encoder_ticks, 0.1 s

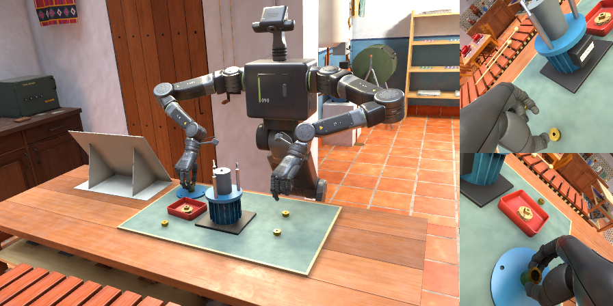R joints 75 61 -108 121 26 -57 83, 415 -242 888, 0 0 -100, 100 2 0, 19, tips 15 28 124, 24 62 125, 6 63 125, -10 42 56, -22 42 51. L joints 76 54 -96 112 46 -51 53, 469 178 938, -1 -1 -100, -94 35 0, 21, tips 15 -22 124, 15 -72 125, 6 -43 74, -10 -40 66, -21 -39 59. Torso joints 374. Base. Camera 1573 611 1519, -82 -47 -33, -47 88 -7
2906,2747,817,3421,2347,1402,2996,19,15,28,124,24,62,125,6,63,125,-10,42,56,-22,42,51,2913,2661,961,3325,2576,1463,2656,21,15,-22,124,15,-72,125,6,-43,74,-10,-40,66,-21,-39,59,374,0,0,2048

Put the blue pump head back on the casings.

2906,2748,817,3422,2348,1401,2996,4,17,49,117,22,52,122,6,52,121,-10,42,56,-21,41,51,2870,2663,953,3309,2528,1492,2667,21,14,-22,124,15,-72,125,6,-43,74,-10,-40,66,-21,-39,59,374,0,0,2048
